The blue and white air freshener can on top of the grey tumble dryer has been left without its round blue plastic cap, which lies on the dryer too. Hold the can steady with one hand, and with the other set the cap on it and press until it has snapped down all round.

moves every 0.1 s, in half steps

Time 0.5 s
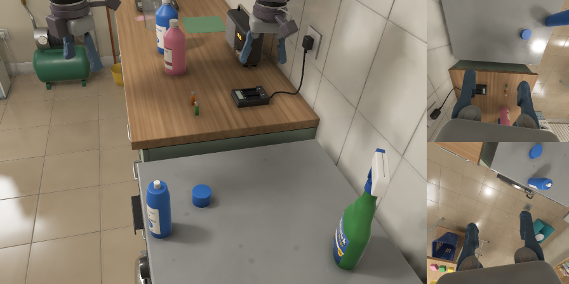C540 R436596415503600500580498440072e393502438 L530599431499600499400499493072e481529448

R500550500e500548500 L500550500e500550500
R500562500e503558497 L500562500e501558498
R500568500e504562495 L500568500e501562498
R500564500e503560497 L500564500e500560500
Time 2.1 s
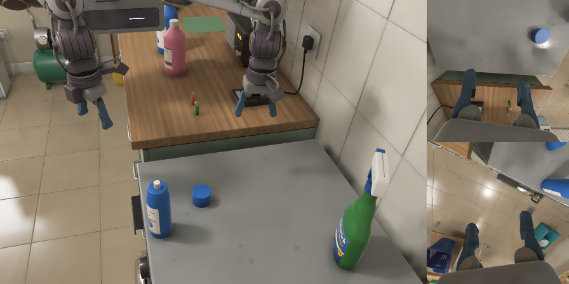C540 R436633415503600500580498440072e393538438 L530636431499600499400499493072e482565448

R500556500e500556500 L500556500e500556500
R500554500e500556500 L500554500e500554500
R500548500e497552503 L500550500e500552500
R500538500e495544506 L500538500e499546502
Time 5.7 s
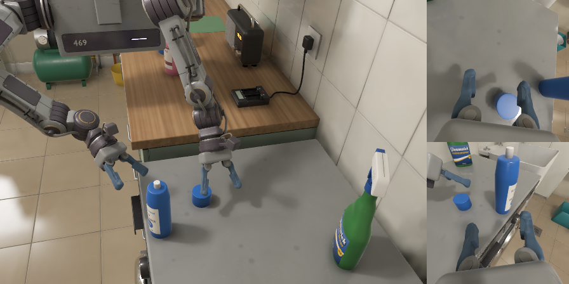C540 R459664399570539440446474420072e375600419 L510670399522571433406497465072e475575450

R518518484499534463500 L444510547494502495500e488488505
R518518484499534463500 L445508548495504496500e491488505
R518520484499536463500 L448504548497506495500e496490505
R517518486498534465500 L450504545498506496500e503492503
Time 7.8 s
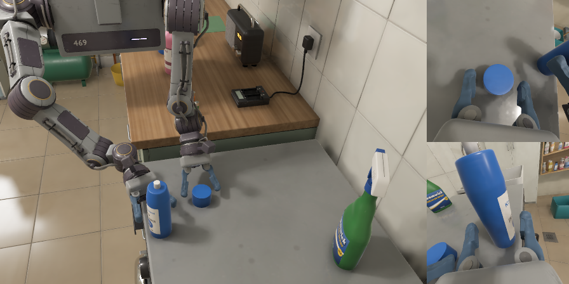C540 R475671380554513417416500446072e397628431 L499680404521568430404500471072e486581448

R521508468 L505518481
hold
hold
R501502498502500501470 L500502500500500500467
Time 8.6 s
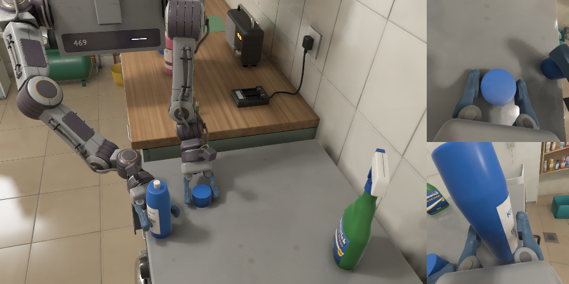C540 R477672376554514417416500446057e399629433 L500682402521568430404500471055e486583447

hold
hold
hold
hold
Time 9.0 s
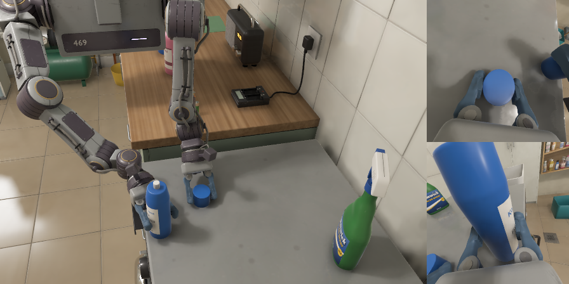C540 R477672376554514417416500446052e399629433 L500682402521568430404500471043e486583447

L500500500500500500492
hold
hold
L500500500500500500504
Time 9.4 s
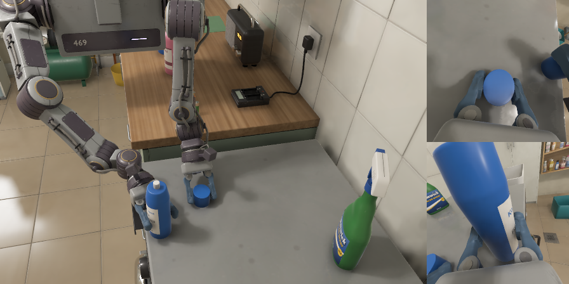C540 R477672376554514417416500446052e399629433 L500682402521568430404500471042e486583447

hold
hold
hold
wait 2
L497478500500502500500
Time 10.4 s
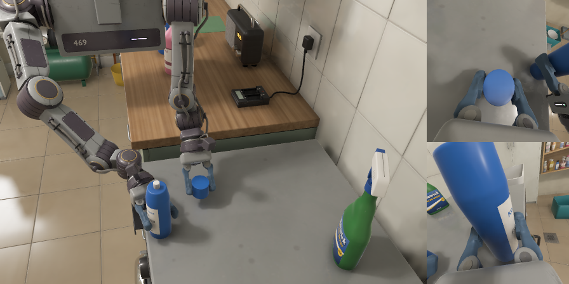C540 R478672376554514417416500446052e399629433 L498672401519568429403500474042e485573450

L460374485500518500500e481390554
L444378480500518500500e473400558
L429384476500518500500e466412560
L416396473500518500500e462428556
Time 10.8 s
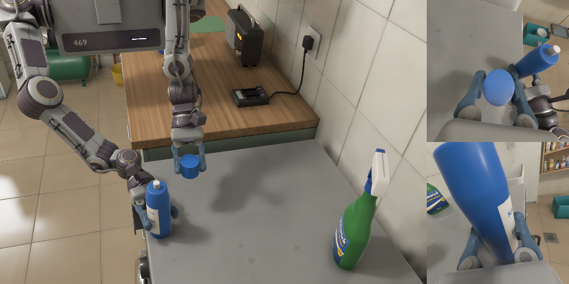C540 R478672376554514417416500446052e399629433 L491652399512567427401500483041e482556458

L410408471500518500500
L418426474500516500500
L432444478500514500500e484474529
L456466487e497484516
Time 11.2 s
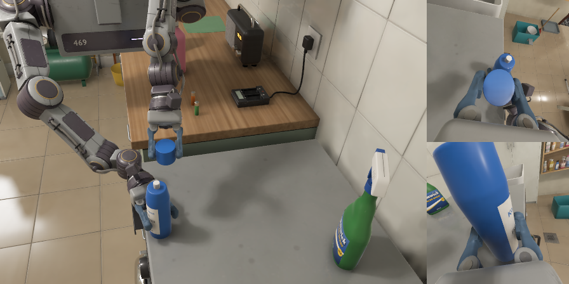C540 R478672376554514417416500446052e399629433 L479640395507568427400500491041e476549466

hold
hold
hold
hold
L500500500
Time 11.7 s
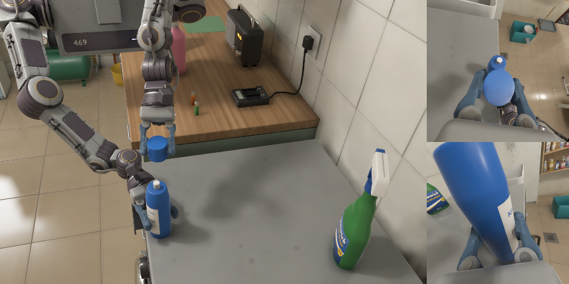C540 R478672376554514417416500446052e399629433 L474637394504567426400500494042e476548466

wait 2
L502502476
L504506451
L505510424
L506514414
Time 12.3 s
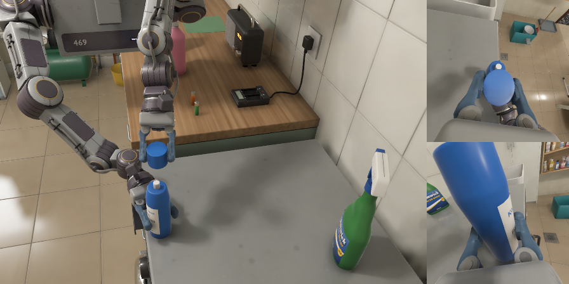C540 R478672376554514417416500446052e399629433 L475638388504568427400500494041e477551463

L503524427
L503532448
L502536473
L500534487
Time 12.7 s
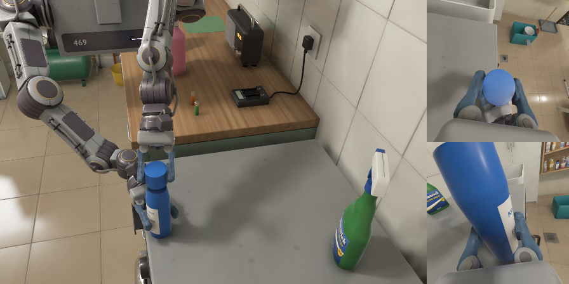C540 R477672376554514417416500446052e399629433 L475642378504568427400500494044e477558457

L501530496500500500490
L500524500500500500490
L502518501500500500490
L500518503500500500490
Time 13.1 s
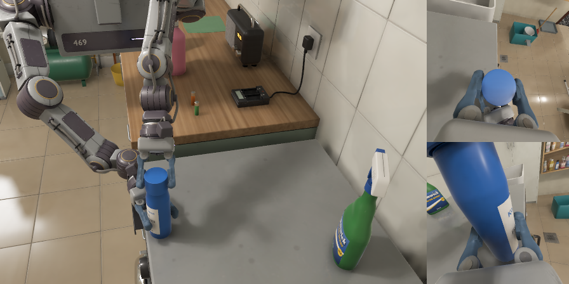C540 R478672376554514417416500446052e399629433 L475645377504567426400500494047e477560456

L500516503500500500490
hold
hold
L500516503503500500500
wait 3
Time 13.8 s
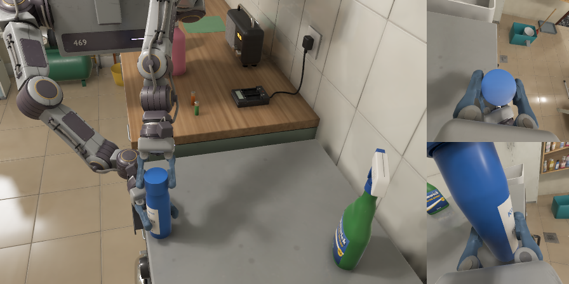C540 R478672376554514417416500446052e399629433 L475645377504567426400500494049e477560456

L500508503
L500500503
L500498503e507498501
hold
hold
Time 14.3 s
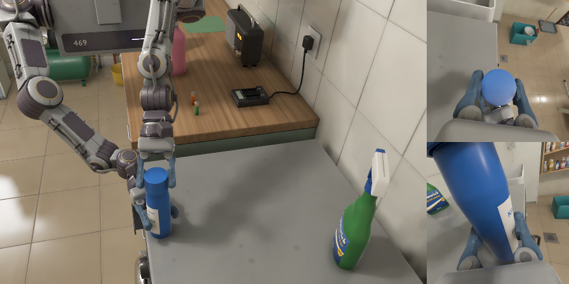C540 R478672376554514417416500446052e399629433 L475645377504567426400500494049e478560456

hold
hold
R500500500500500500521 L500500500500500500514
R499500502 L500500503
R491498514 L500490513
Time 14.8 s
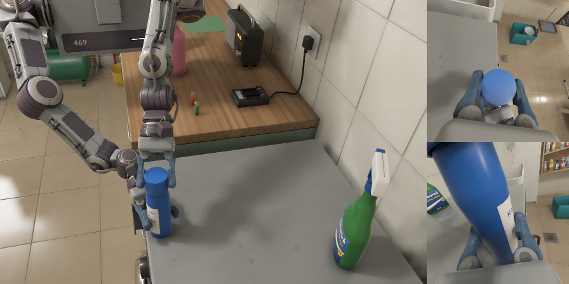C540 R477672376554514417416500446058e399629433 L475645377504567426400500494050e478560456

R480494530 L498478527
R465492552 L496460546
R454488569 L495446560
R448488579 L495436569
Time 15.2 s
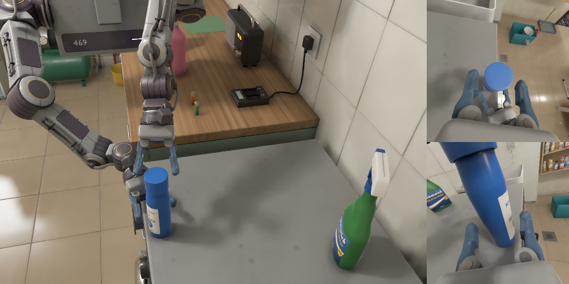C540 R473671383554514417416500446072e395627430 L475639383504567426400500494063e477554461

R448488579 L496436571
R454490569 L498444563
R461494554 L498456550
R476496532 L497472532
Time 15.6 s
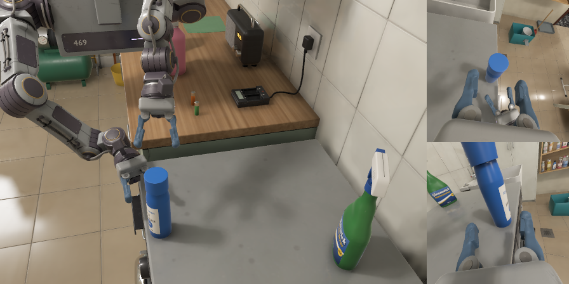C540 R466669395554514417416500446072e392624427 L475630394504567426400500494063e476544471

R487498515
hold
hold
hold
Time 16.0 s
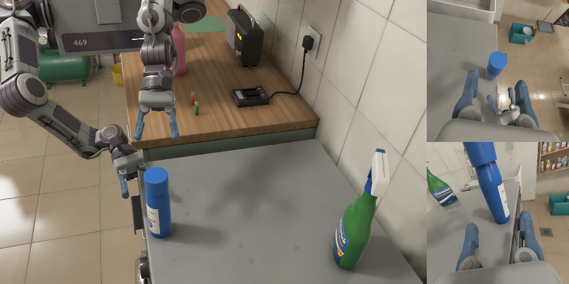C540 R464668397554514417416500446072e393624427 L474628396504567426400500494063e476542473

hold
hold
hold
hold
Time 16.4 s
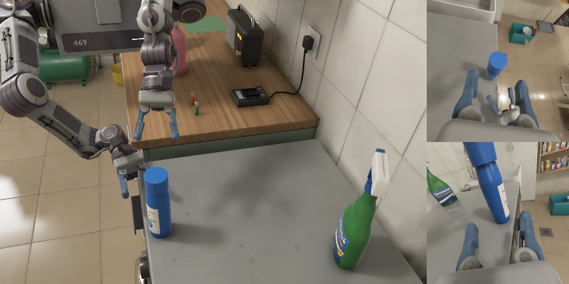C540 R464668397554514417416500446072e393624427 L474628396504567426400500494063e476542473

hold
hold
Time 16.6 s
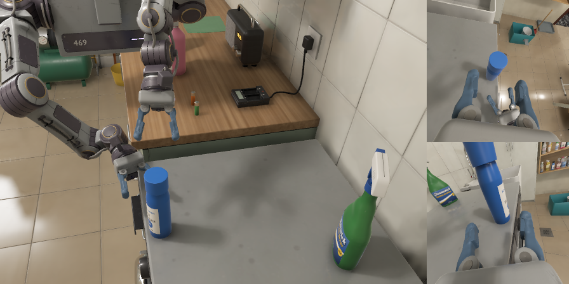C540 R464668397554514417416500446072e393624427 L474628396504567426400500494063e476542473

hold
hold
hold
hold
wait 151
done
